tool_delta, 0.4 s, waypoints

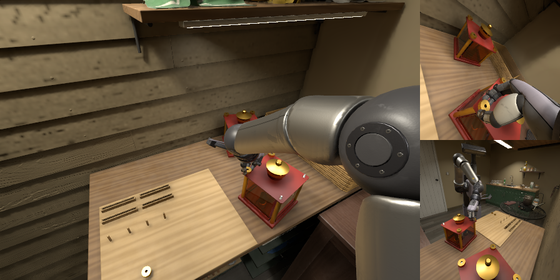R 119 435 415, -1 100 -1, 66 1 75, 17, tips 13 23 104, 20 52 105, 6 53 105, -8 36 47. Base. Camera 593, 0 61 79, 100 0 0

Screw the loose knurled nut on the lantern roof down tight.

R500499500500500516504t500497500i500503500m501503500r500500500 B500500500
